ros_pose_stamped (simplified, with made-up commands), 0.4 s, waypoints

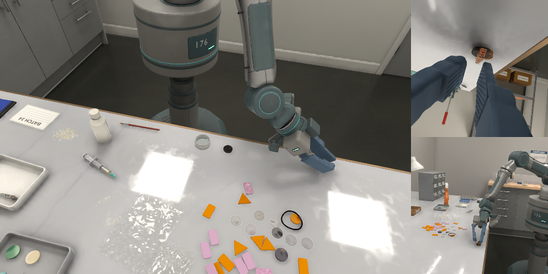R 780 -102 31, 67 42 -61, -53 85 0, 18. Camera 866 -615 563, -49 45 -75, 66 76 2
pose: {position: {x: 0.7802, y: -0.1021, z: 0.0308}, orientation: {x: -0.246, y: 0.862, z: 0.122, w: 0.426}}
gripper: {position: 0.0178}

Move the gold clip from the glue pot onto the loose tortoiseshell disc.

pose: {position: {x: 0.7651, y: -0.1056, z: 0.0832}, orientation: {x: -0.256, y: 0.901, z: 0.098, w: 0.336}}
gripper: {position: 0.0664}
